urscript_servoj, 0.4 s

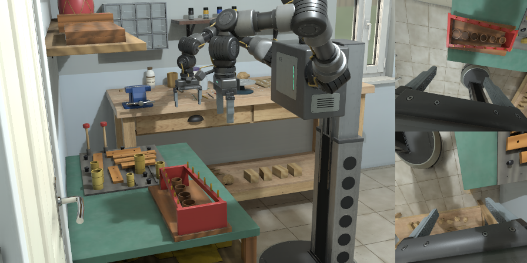R joints 124 57 -130 109 -74 13 -140, 465 -443 208, 0 0 -100, 99 13 0, 110. L joints -37 140 43 100 -76 35 138, 499 390 365, 0 0 -100, 0 -100 0, 110. Torso joints 723. Base. Camera 862 1748 740, -19 -94 -29, -98 21 -3
servoj([2.1637, 0.9966, -2.2748, 1.9093, -1.2911, 0.2270, -2.4349]) # right
rq_move(0) # right
servoj([-0.6521, 2.4371, 0.7492, 1.7518, -1.3217, 0.6178, 2.4118]) # left
rq_move(0) # left
set_torso([0.723])
set_base([0.000, 0.000, 0.0000])

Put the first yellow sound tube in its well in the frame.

servoj([2.1646, 0.9964, -2.2747, 1.9073, -1.2918, 0.2278, -2.4364]) # right
servoj([-0.6491, 2.4344, 0.7479, 1.7543, -1.3228, 0.6172, 2.4109]) # left
set_base([0.000, 0.000, 0.2405])
